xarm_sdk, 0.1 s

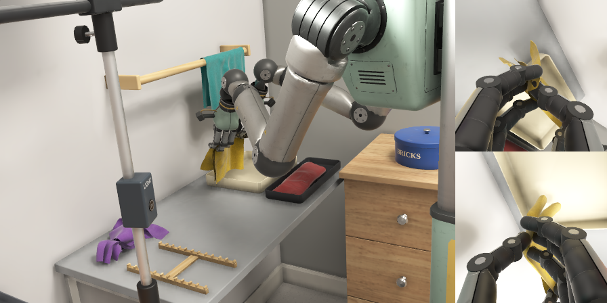R 689 -99 934, 44 14 -89, -90 6 -43, 0, tips 0 -9 144, 23 -3 143, 0 9 147, -23 0 146. L 660 31 935, 47 -3 -88, 79 -43 43, 0, tips 0 6 143, 23 3 143, 0 -12 147, -23 6 143. Base. Camera -485 1008 1393, 71 -63 -31, -68 -72 -9
right.set_servo_cartesian([689.0, -99.2, 934.5, -154.0, 8.9, -89.4])
right.set_gripper_position(2)
right.move_thumb(0.0, -9.2, 144.3)
right.move_index(23.0, -2.7, 143.2)
right.move_middle(0.0, 8.8, 147.0)
right.move_ring(-23.0, 0.1, 146.3)
left.set_servo_cartesian([659.9, 30.9, 934.8, 153.8, -10.5, 66.4])
left.set_gripper_position(2)
left.move_thumb(0.0, 6.3, 143.5)
left.move_index(23.0, 3.4, 142.7)
left.move_middle(0.0, -11.7, 147.1)
left.move_ring(-23.0, 5.7, 143.0)
base.move(0.0, 0.0, 0.0)

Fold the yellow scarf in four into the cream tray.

right.set_servo_cartesian([689.3, -99.4, 935.0, -153.9, 9.0, -89.7])
right.set_gripper_position(0)
right.move_thumb(0.0, 4.3, 137.5)
right.move_index(23.0, -2.3, 143.2)
right.move_middle(0.0, -1.4, 142.8)
right.move_ring(-23.0, -8.3, 142.3)
left.set_servo_cartesian([659.4, 31.3, 934.6, 154.0, -10.5, 66.3])
left.set_gripper_position(0)
left.move_thumb(0.0, -4.5, 138.0)
left.move_index(23.0, 3.3, 143.4)
left.move_middle(0.0, -2.8, 143.9)
left.move_ring(-23.0, 5.8, 143.0)
base.move(0.0, -0.1, -5.3)
